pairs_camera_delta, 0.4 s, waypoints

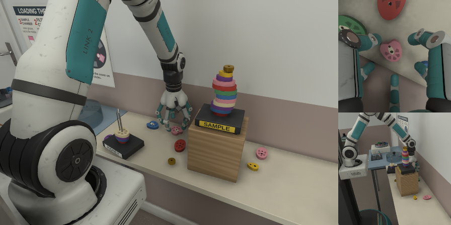R 24 39 842, 4 85 52, -69 -35 63, 80, tips 0 -48 147, 46 -15 147, 28 39 147, -28 38 146, -46 -15 146. Camera 523, -3 -86 -51

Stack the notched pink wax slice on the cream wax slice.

position x=+1 y=+36 z=+21 rotation rx=+0.0 ry=+0.1 rz=+0.0 grip=+1 thumb thumb_x=+0 thumb_y=+0 thumb_z=+0 index index_x=+0 index_y=+0 index_z=+0 middle middle_x=+0 middle_y=+0 middle_z=+0 ring ring_x=+0 ring_y=+0 ring_z=+0 little little_x=+0 little_y=+0 little_z=+0
